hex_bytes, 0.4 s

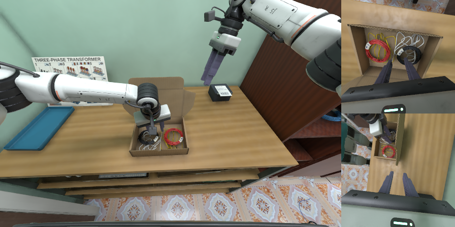R 151 259 438, -23 96 -13, -5 12 99, 34. L -69 462 318, -1 98 21, -95 6 -30, 44. Base. Head 0 47. Camera 531, 0 73 68, 100 0 0

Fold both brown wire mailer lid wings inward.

800800800800800800BB66E7A8F50D76289E444A82800800800800800
